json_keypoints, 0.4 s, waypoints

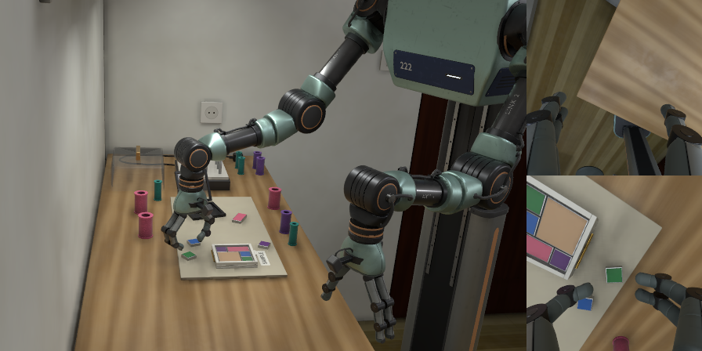R 566 -311 49, 0 0 -100, 99 13 0, 53, tips 0 -35 133, 12 34 134, -12 34 134. L 544 238 144, 0 0 -100, 0 -100 0, 126, tips 0 75 145, 12 -74 147, -12 -74 147. Base. Camera 1273 877 717, -58 -75 -33, -80 59 7
{"right": {"points": [566.2, -310.8, 168.8, 530.3, -315.4, 48.8, 602.2, -306.2, 48.8], "thumb": [0.0, -35.4, 132.7], "index": [11.5, 34.3, 133.9], "middle": [-11.5, 34.3, 133.8]}, "left": {"points": [544.8, 238.3, 263.6, 544.6, 165.3, 143.5, 544.3, 311.4, 143.6], "thumb": [0.0, 75.1, 145.4], "index": [11.5, -74.1, 146.5], "middle": [-11.5, -74.1, 146.5]}, "base": [0.0, 0.0, 0.000]}

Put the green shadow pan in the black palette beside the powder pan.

{"right": {"points": [567.1, -308.8, 157.4, 531.7, -313.1, 37.2, 603.3, -304.1, 37.5], "thumb": [0.0, -35.5, 132.7], "index": [11.5, 34.0, 133.6], "middle": [-11.5, 34.0, 133.6]}, "left": {"points": [544.7, 237.8, 263.8, 544.5, 164.9, 143.7, 544.2, 311.0, 143.9]}, "base": [-0.1, -0.1, 0.000]}
